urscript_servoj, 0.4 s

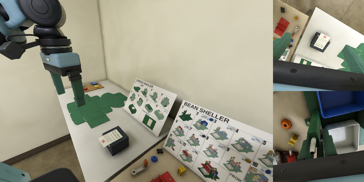R joints 116 46 -104 114 -93 78 84, 444 -200 905, -1 0 -100, -26 -96 0, 18. L joints 41 123 14 118 135 -101 31, 291 391 1231, 0 0 -100, 0 100 0, 110. Torso joints 437. Base. Head 37 25. Camera 171 55 1382, 73 55 -42, 60 -80 0
servoj([2.0173, 0.7963, -1.8088, 1.9897, -1.6204, 1.3683, 1.4599]) # right
rq_move(212) # right
servoj([0.7177, 2.1550, 0.2384, 2.0569, 2.3499, -1.7560, 0.5406]) # left
rq_move(0) # left
set_torso([0.437])
set_base([0.000, 0.000, 0.0000])
set_head([0.6435, 0.4309])

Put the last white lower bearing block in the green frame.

servoj([2.0181, 0.7953, -1.8196, 1.9891, -1.6261, 1.3583, 1.4611]) # right
rq_move(255) # right
servoj([0.7183, 2.1558, 0.2392, 2.0559, 2.3507, -1.7567, 0.5402]) # left
set_head([0.6217, 0.4446])
